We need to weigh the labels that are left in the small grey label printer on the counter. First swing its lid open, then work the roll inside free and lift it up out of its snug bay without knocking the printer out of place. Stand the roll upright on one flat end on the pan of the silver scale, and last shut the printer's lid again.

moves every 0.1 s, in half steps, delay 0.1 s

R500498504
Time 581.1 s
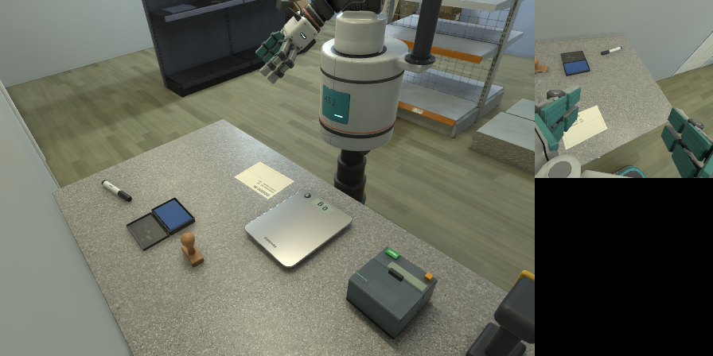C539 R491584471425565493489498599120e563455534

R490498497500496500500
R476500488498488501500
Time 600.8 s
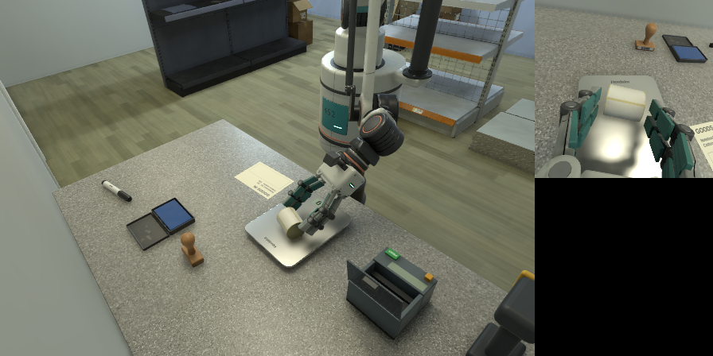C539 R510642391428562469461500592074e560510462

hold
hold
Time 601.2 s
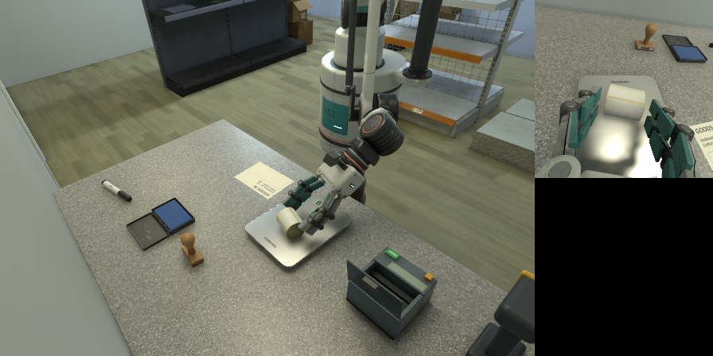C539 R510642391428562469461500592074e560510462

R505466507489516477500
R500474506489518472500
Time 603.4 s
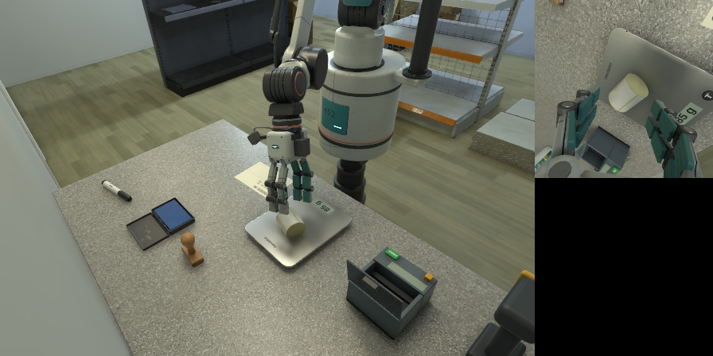C539 R504632393503591459564530571078e537492486

R495502504489518472500
R493502505489518472500
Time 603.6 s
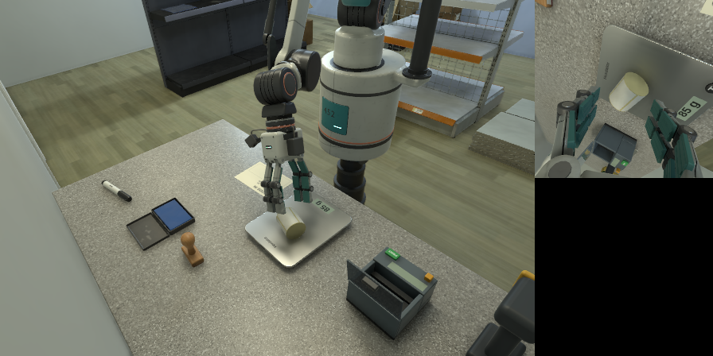C539 R503633393509588454572527565078e534493486

R495502504488518470500
R495502504488520470500
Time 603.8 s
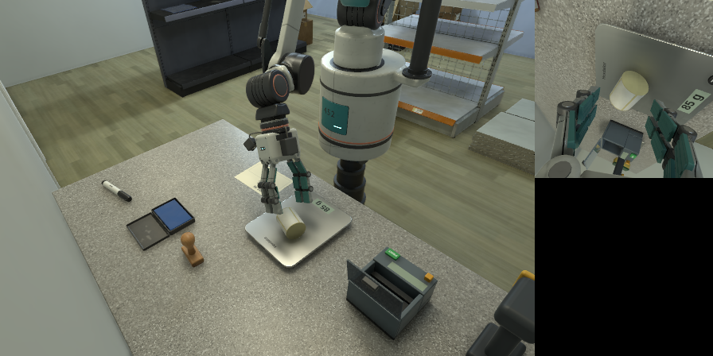C539 R503633393515585449579521558078e531494486

R495506504489520472500
R497508503489518472497
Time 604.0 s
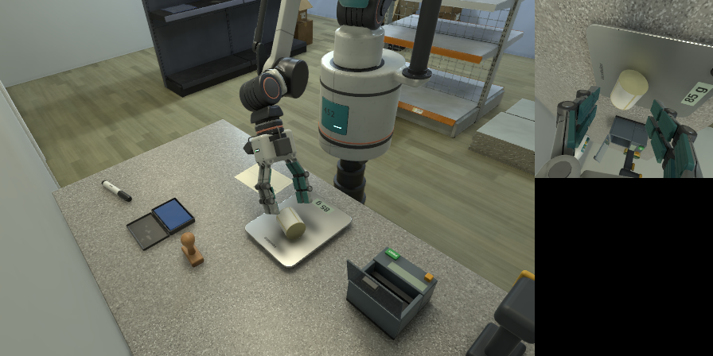C539 R502634393520580444585514551078e527496485

R499508503490514476500
R501506502493512481500
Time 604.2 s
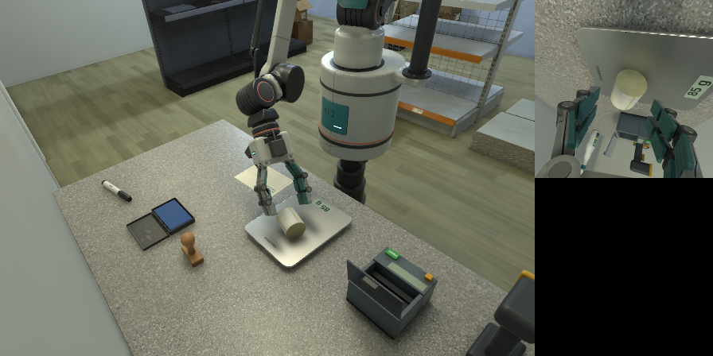C539 R502635393525575439590507544078e524499485

R501502502496506491500
hold
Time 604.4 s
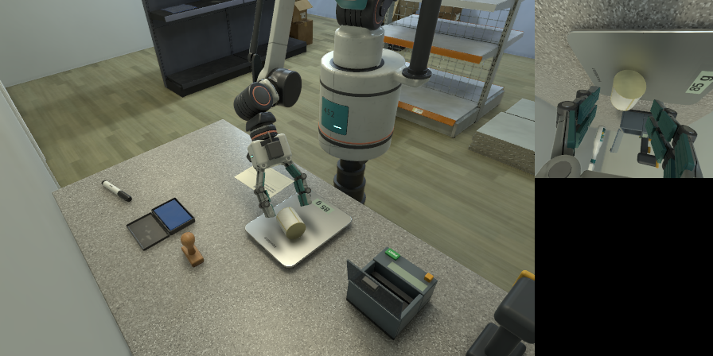C539 R502636393527571435592501540078e522502484

R499498503500500500500
hold
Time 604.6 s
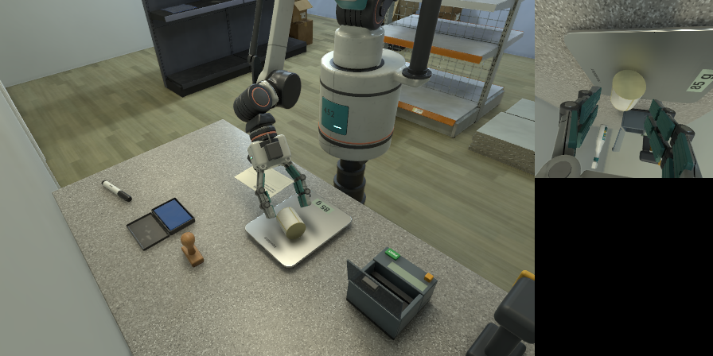C539 R502636393527571435592500539075e521502484

hold
hold
R503506501
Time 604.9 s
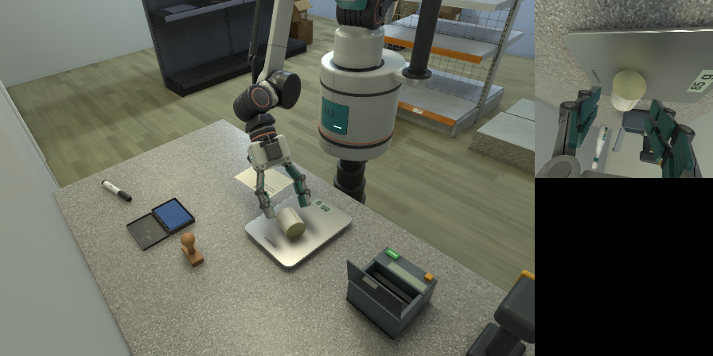C539 R501637393527571435592500539075e521502484

R502516499500500500497
R501522497
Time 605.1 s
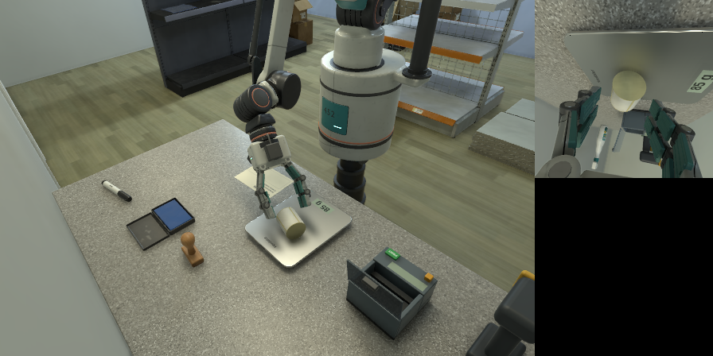C539 R502637393527571435592500539075e521503483

R501524497500500500495
R503520497
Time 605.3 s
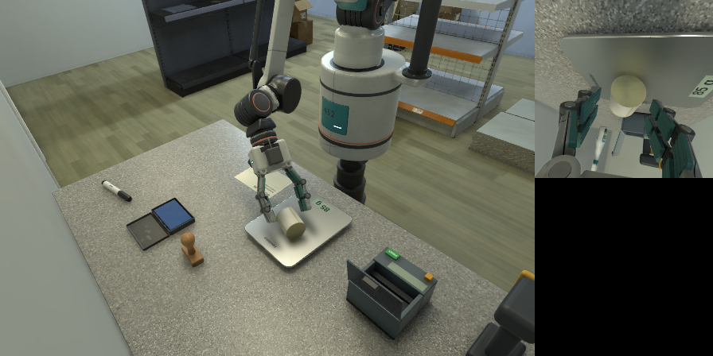C539 R502640392527571435592500539075e520505481

R502516499
hold
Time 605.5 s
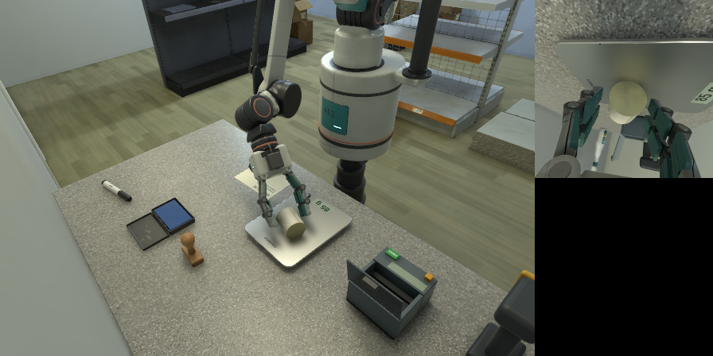C539 R502643392527571435592500539070e519507480

hold
hold
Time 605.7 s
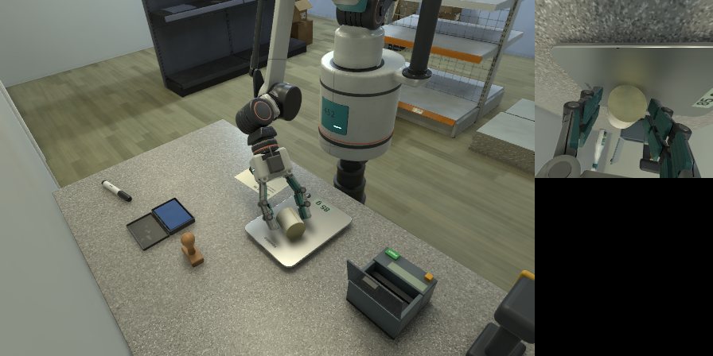C539 R502644391527571435592500539070e519508479

R501498502500500500460
R501498502500500500460
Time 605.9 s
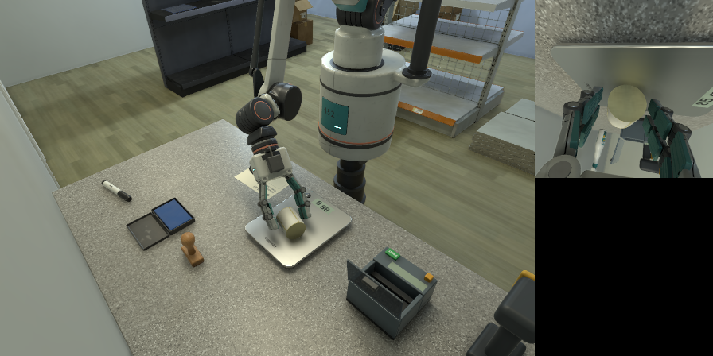C539 R502644392527571435592500539070e519508479

R501496502498500501460
R501496502498500501460
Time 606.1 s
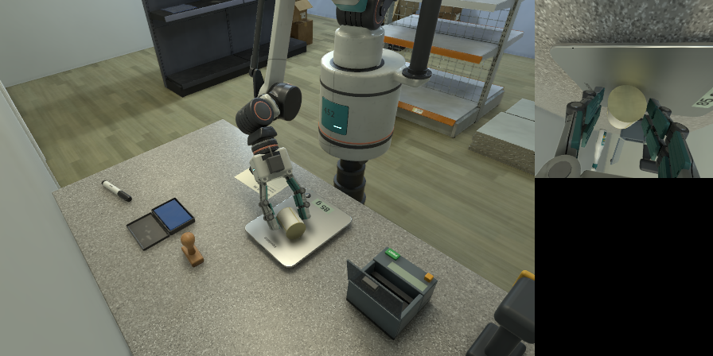C539 R502644391527571435592500539057e519508479

R499496503500500500490
R500496504500500500490
